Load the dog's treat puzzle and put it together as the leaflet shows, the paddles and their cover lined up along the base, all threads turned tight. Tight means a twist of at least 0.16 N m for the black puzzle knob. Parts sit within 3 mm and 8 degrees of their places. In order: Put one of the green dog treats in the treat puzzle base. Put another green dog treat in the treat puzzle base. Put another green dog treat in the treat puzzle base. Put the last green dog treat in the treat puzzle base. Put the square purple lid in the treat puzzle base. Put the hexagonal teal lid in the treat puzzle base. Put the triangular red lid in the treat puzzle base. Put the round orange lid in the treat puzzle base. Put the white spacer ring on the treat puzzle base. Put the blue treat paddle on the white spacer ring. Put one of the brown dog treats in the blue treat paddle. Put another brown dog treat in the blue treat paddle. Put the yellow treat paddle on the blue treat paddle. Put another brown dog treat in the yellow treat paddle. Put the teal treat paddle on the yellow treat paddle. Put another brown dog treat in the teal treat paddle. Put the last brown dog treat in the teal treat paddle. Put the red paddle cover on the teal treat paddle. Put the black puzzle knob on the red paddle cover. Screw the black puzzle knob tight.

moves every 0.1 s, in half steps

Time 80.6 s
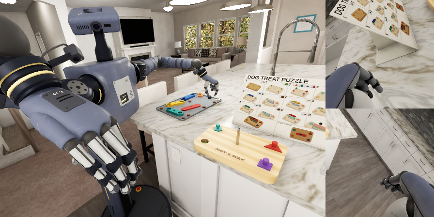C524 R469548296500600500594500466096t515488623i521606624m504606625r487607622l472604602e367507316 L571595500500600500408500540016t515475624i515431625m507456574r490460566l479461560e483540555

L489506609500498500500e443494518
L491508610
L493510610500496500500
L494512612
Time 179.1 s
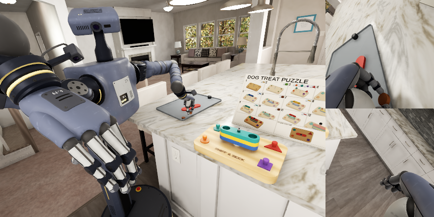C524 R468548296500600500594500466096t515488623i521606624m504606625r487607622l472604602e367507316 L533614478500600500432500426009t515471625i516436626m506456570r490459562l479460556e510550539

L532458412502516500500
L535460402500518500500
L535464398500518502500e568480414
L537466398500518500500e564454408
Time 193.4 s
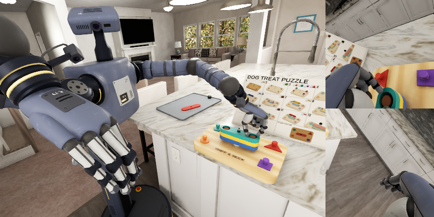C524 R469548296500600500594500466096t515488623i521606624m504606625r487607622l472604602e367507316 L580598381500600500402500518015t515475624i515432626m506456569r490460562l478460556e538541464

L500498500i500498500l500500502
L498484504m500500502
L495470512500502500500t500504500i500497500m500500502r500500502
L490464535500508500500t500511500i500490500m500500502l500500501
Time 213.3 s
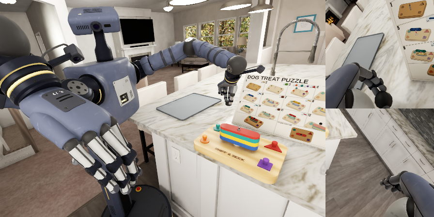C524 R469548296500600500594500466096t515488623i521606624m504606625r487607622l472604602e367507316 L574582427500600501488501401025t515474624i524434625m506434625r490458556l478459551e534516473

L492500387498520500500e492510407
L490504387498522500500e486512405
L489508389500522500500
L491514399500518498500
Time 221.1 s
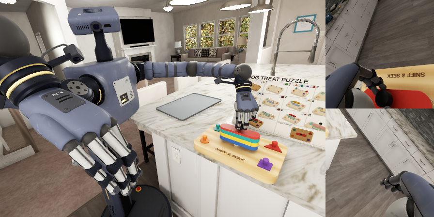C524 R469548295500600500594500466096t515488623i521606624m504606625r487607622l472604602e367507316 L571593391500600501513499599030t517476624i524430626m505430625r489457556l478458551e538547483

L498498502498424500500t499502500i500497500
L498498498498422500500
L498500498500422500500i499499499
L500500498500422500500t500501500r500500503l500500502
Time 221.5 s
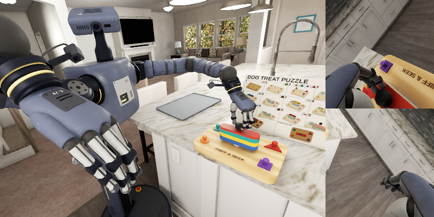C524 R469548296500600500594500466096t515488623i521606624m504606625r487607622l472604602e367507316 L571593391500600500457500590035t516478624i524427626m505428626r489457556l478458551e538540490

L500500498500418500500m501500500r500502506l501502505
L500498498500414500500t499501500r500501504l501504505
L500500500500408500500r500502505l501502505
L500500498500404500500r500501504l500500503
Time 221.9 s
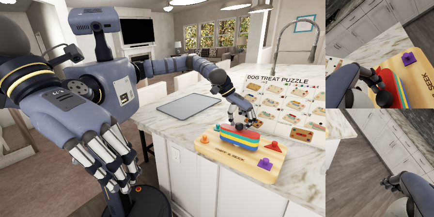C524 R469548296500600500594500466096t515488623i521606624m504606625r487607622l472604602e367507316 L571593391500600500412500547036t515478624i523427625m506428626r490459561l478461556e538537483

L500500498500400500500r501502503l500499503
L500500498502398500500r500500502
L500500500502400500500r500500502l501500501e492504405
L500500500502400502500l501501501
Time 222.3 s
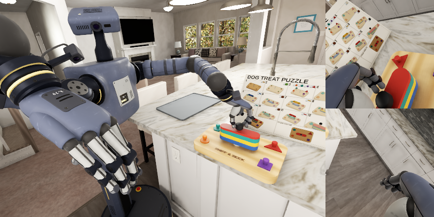C524 R469548296500600500594500466096t515488623i521606624m504606625r487607622l472604602e367507316 L571592391501600499403500474036t515479624i523427625m506428626r490460565l478460559e538538465

L498502500502400502500e480510404
Re500502500 L496504500502400502500i500501500m500503500e472490404
L498502500502400500500i500504500m500505500e464476403
L500498500500400500500m500505500
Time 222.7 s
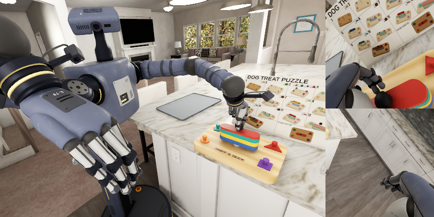C524 R469548296500600500594500466096t515488623i521606624m504606625r487607622l472604602e367507316 L571593391500600500447500415034t515479624i523428625m506430626r490460566l479461560e532537445

L500496500500412500500i500504500m500504500e460510415
L498502502502430502500i500504500e455504425
L500498502500478500500i500501500
L500500500500532500500t500495499m500503499r500500499l500500499
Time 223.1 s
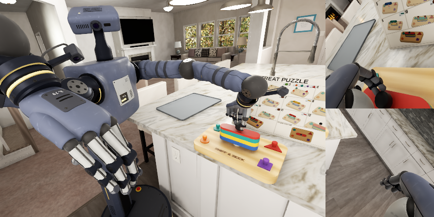C524 R469548295500600500594500466096t515488623i521606624m504606625r487607622l472604602e367506316 L571593391500600500491500400031t515479624i523433625m506433626r490460566l479461560e525537432

L500500502500570500500t501489498i500502499m500506498r500500497l500500498e537486569
L502500502498590500500t501483497i499506499m500508497l501500497
L502498502498598500500t501485497r500500497
L502498502500600500500t501484496i499507499m500509497r500500497l501499497
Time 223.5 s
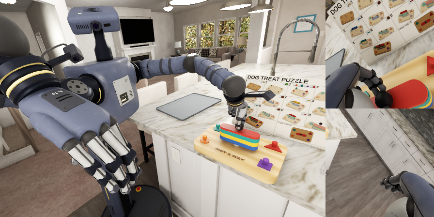C524 R468548296500600500594500466096t515488623i521606624m504606625r487607622l472604602e367506316 L570593391500600500435500424025t516475624i523434625m506435625r490460563l479461557e533533448

L502500500500600500500t501484496i500507498m499510497
L502498500500600500500r500500497l500500498
L500498502500598500500t500485496m500509497r500500497l500500498
L500498502500598500500t500484496l500500498e508496591
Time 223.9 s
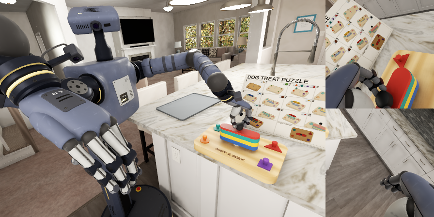C524 R469548296500600500594500466096t515488623i521606624m504606625r487607622l472604602e367506316 L571593391500600501401500489024t517475624i524434625m506436626r490460560l479460555e537530468

L500498500500600502500r500499497l500499498
L500498500498598502500t499484495m500509496l500499498e498504582
L498498502498594500500
L498498502498588500500
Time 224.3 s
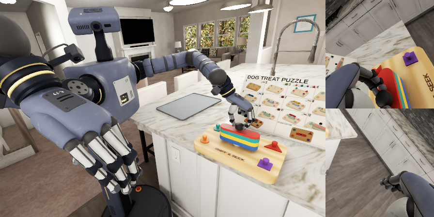C524 R469548296500600500594500466096t515488623i521606624m504606625r487607622l472604602e367507316 L571593391500600501419500559024t517473624i524433625m507434626r490459557l478459552e538531484

L500498502498582502500t498485496i498509498m499511496r500499499l500499499
L500498502498576502500
L500498502500572502500
L500498502500574502500r499498499
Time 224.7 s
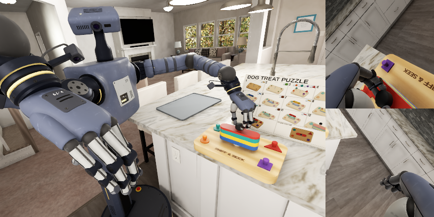C524 R469548295500600500594500466096t515488623i521606624m504606625r487607622l472604602e367507316 L571593391501600501465500594024t516473624i524433625m506434626r490458556l478458551e538537489

L500498502500576502500e504566474
L500498502500574502500t499489497i499506498m500508497r500499500
L500498504500570502500t500497499i500502499m500502499r500501500
L500498504500560500500t500501500i500499500m500499500
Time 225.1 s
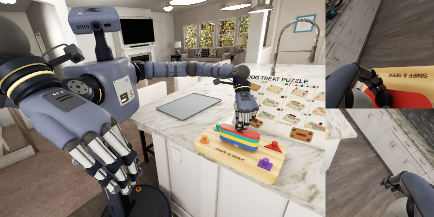C524 R469548295500600500594500466096t515488623i521606624m504606625r487607622l472604602e367506316 L571593391501600500519500598025t516474624i524433625m506434626r490457556l478458551e538547482

L500498502500536502500t500502500i500498500m500498500r500501500
Lt500504500i500497500m500497500
Lt500504500i500497500m500496500
L498500502500500500500t500502500i500497500
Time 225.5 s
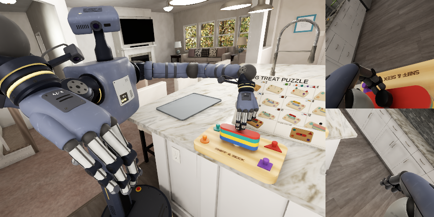C524 R469548296500600500594500466096t515488623i521606624m504606625r487607622l472604602e367506316 L571592391500600500535500594032t516477624i524429625m506430626r490458556l478458551e538548477

Li500499500
L500502500500496500500m500497499r500500502l500501501
L498504498500482500500t500501500m500498499l501502503
L498504500500462500500r500501506l501503504
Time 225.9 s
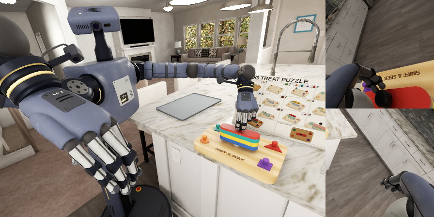C524 R469548295500600500594500466096t515488623i521606624m504606625r487607622l472604602e367506316 L570593391500600500529500596035t516478624i524428625m506427625r490458557l478459552e538549479

L500502502500440500500t499501500r500501504l501501505
L500500502500424500500
L498500500500420500500m501501500r500500502l500500503
L496500498500420500500r500500502
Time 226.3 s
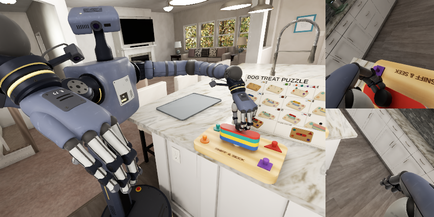C524 R469548296500600500594500466096t515488623i521606624m504606625r487607622l472604602e367506316 L571593391500600501478499598036t515479624i524428625m506427625r490459562l479461557e538545488

Re500500502 L496500498500420500500r500500502l500500502e499494508
L500500498500416500500r500500502e501520490
L502500500500410500500r500500502
L502498500498406500500r500500502
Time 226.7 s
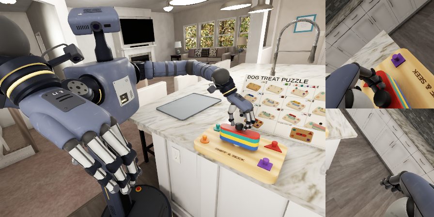C524 R469548296500600500594500466096t515488623i521606624m504606625r487607622l472604602e367506316 L570593391500600500425499566036t515479624i524428625m507428625r490460564l478461559e538546487

L500498498500406500500
L500500498502406500500
L500500498502406500500t500496500i500505500m500505500e500496416
Re500504498 L500502500502406500500
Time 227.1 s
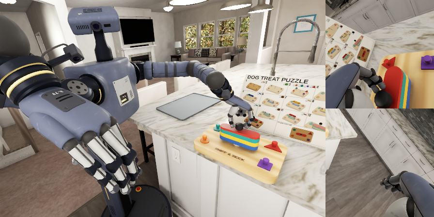C524 R469548296500600500594500466096t515488623i521606624m504606625r487607622l472604602e367506316 L570593391500600499400500502034t515478624i524429625m507429625r490460566l478461559e538545473

L500502500502410500500m500505500e492498415
Re500506500 L498502500502422500500t500497500i500503500m500503500
L498498500502456500500t501496499m499502499e493482455
Re500492500 L498498502502510502500t502490498i499505499m499505498r500500497l501500498
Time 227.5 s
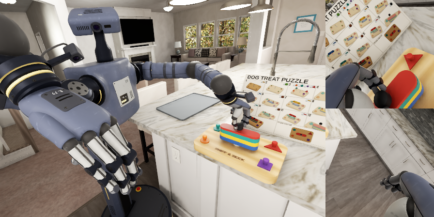C524 R469548295500600500594500466096t515488623i521606624m504606625r487607622l472604602e367507316 L571593390501600499412501452027t515475624i524433626m507432626r490460566l478461559e537544459

L498500504502556502500t502485496i499507498m499508497
L500500504500588500500l501500497
L500500504500602500500t499487497i499508498r500500497
L500498502500606500500t499485497i499508498m500508498l501500498
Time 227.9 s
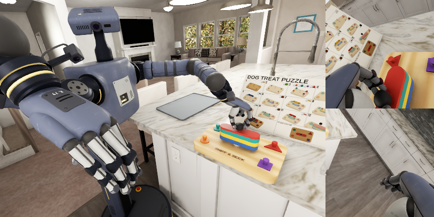C524 R468548296500600500594500466096t515488623i521606624m504606625r487607622l472604602e367507316 L570593391500600500400500507025t517473624i524434625m506433625r490460562l479461556e538542473

L500498502500606500500t498486497r500500497l500500498
L500498502500600500500t498485496r500500497l500500498
L500500502498594502500m500508497l500500498
L500500502498590502500r500499497l500499498
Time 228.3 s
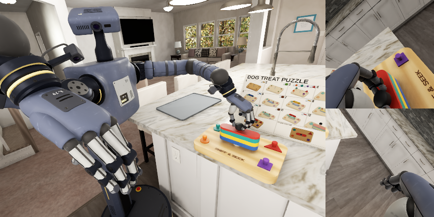C524 R469548296500600500594500466096t515488623i521606624m504606625r487607622l472604602e367507316 L570593391500600501432499573024t515473624i524434625m506433626r490460559l479460554e538545488

L502498502498586500500
L502498502498582500500
L502498502498582500500t499486496r499499499l500499499
L502498502500582502500t499489497i499507498m500507497
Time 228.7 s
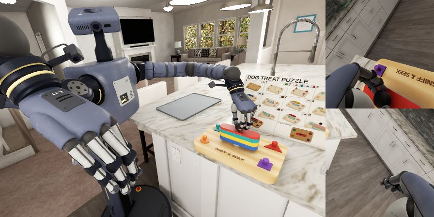C524 R469548296500600500594500466096t515488623i521606624m504606625r487607622l472604602e367507316 L570593391501600501488500599024t515473624i524434625m506433626r490459557l479459552e538549487

L502498500500576502500t500496499i500503499m500503499r500500499
L502498500498564502500t500501500i500499500m500499500r501501500l500501501e501504452
L500498500498518500500t500502500i500498500m500498500
L500498500500466500500t499503500i500497500m500497500
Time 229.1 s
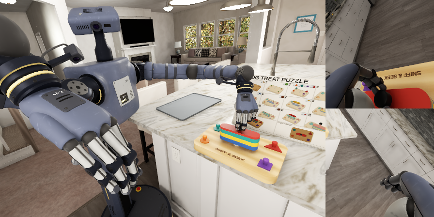C524 R469548295500600500594500466096t515488623i521606624m504606625r487607622l472604602e367507316 L570593391500600500526500596028t516475624i524432625m506432626r491459557l478460552e538551480

L500498502500434500500t499503500i500496500m500496500
L500500502500422500500
L498500500500420500500i500497500m500497500r500500502l501500501
L498500498498420500500m500499500l501501502
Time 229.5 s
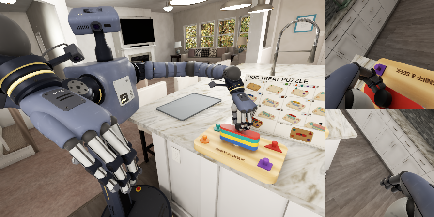C524 R469548296500600500594500466096t515488623i521606624m504606625r487607622l472604602e367507316 L570593391500600501473499596034t515478624i524429625m506428626r491459557l478460553e538547489

L498500498498420500500t500501500r499500505l501502503e498510506
L500500500500414502500l500501505e499542480
L500500500500402502500e501540460
L502500500500392500500r500500502
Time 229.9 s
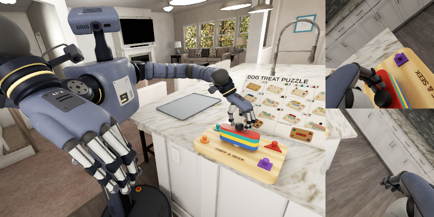C524 R469548296500600500594500466096t515488623i521606624m504606625r487607622l472604602e367506316 L570593391499600500420500560036t515479624i524427625m506427626r490460562l479461558e537552486

L500500498500390500500i499501500m501501500r500500504l500500502
L500502498502392500500t500496500i499505500m501505500e500500406
L500500498502392500500m500505500
L498500500502402500500t500496500i500505500m500506500e492486409
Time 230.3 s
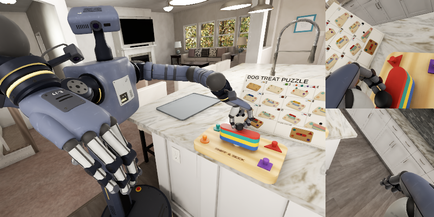C524 R468548295500600500594500466096t515488623i521606624m504606625r487607622l472604602e367506316 L571593391500600499401500484030t515476624i523431625m507431626r490460566l478461559e537553468

L498502500504420502500t500501500i501500500m500501500e491466423
L500498502504466500500t501495499i500502499m500503498r500500499e496464464
Re500500500 L498498502502520500500t501488497i499505498m500505497r500500497l501499498
L498500504500564502500t501486496i499506498m499507497e512488561
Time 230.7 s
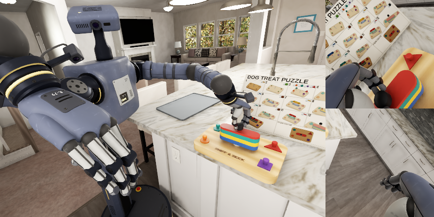C524 R469548295500600500594500466096t515488623i521606624m504606625r487607622l472604602e367506316 L570593390501600500409501459026t516474624i524433625m506433625r490460565l478461559e537547461

L500500504500592502500t500490498i499504499m500505498r500500497l501499497
L500500502500604500500t499490498i499505499m500506498r500500497
L500500502500608500500t499488497i499506499m500507498l501500498
L500500502500606500500t499486497i499507499r500500497l500500498
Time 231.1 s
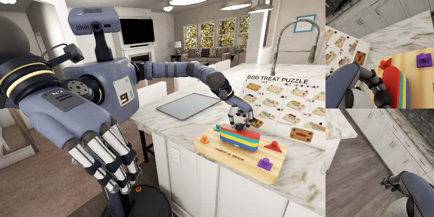C524 R468548296500600500594500466096t515488623i521606624m504606625r487607622l472604602e367507316 L570593391500600501405500531025t516473624i523433625m506433625r490459561l479460556e538547479

L500500502498602500500t499486496l500500498
L500500502498596502500i499508498m500508497r500500497l500500498
L500500502498590502500t498486496r500499497l500499498
L502500502498586500500
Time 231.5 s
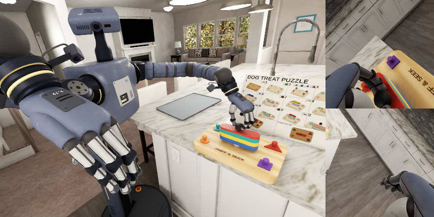C524 R469548296500600500594500466096t515488623i521606624m504606625r487607622l472604602e367507316 L570593391500600501449499586024t516473624i523433625m506433625r490459558l479460553e537549489

L502500502498584500500
L502500502500586500500m500508498r499499499l500499498
L502500502500584500500t499492498i500505499m500505499r500499499l500500499
L502500500498574502500t500499500i500501500m500501500r500501500l500500501
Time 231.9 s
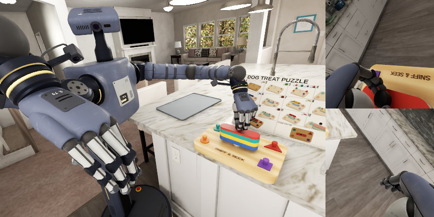C524 R468548296500600500594500466096t515488623i521606624m504606625r487607622l472604602e367507316 L570593391501600501509499600025t516473624i523433625m506433625r490458557l478459552e538553483

L500498500498558502500t500501500i500499500m500499500r500501501
L500500500500530500500t500502500i499497500m500497500l500500501e502494472
Lt499503500i500497500m500497500
L500498502500502500500
